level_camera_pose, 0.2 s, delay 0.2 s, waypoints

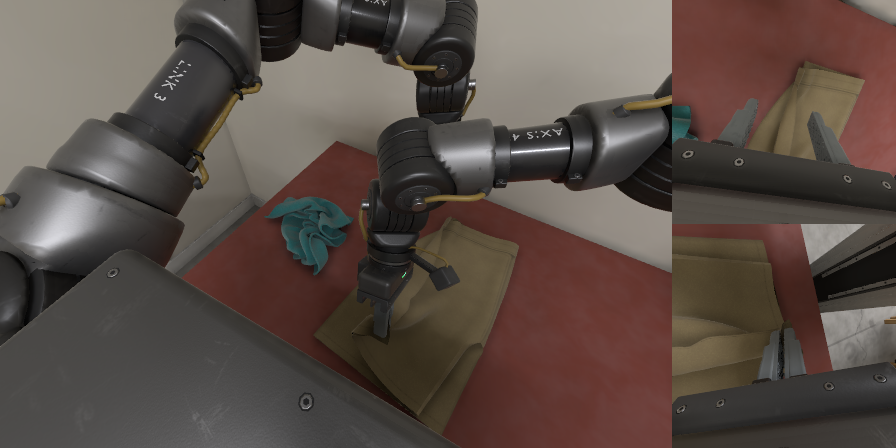R 77 445 133, -3 86 -52, -54 -45 -71, 4. L 222 393 441, 26 96 8, 82 -18 -55, 61. Base. Head 28 52. Camera 576, 0 79 62, 100 0 0
R519611283497586448446455429004 L556598360526596508582482445061 B500500500 E500500

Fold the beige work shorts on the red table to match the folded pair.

R521611283496586448444455430001 L554598361526596508583482446061 B499500515
